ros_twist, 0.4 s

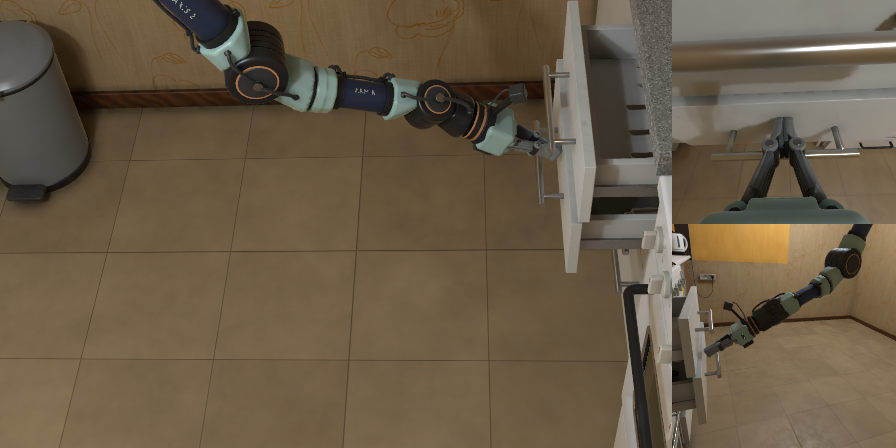R 617 87 63, 87 0 -49, 0 -100 0, 0. Base. Camera 472 -1231 1472, -12 63 -77, 99 7 -9

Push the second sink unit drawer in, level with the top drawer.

twist: {linear: {x: 0.013, y: 0.000, z: 0.000}, angular: {x: 0.00, y: 0.00, z: 0.00}}
gripper: {position: 0.000}
cmd_vel: {linear: {x: 0.000, y: 0.000}, angular: {z: 0.000}}
